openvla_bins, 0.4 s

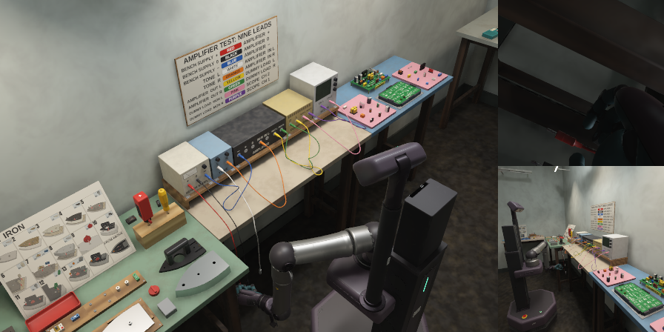R -31 526 1945, -25 -41 88, -96 18 -19, 18, tips 17 24 107, 17 70 108, 6 44 74, -10 40 66, -21 39 60. Base. Camera 2113, -6 -76 -65

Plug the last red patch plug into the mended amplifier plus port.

122 127 138 129 126 130 29 129 132 127 129 124 127 128 128 128 128 128 128 128 128 128 128 128 128
